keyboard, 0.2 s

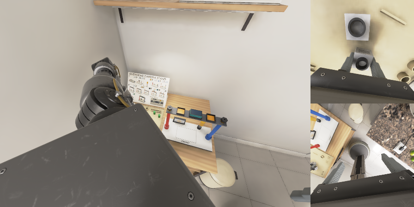R 340 297 -53, 0 100 0, 53 0 -85, 110. L -197 803 501, 0 100 0, 7 0 100, 45. Base. Head 58 49. Camera 833, 0 75 66, 100 0 0

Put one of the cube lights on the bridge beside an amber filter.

L> x10
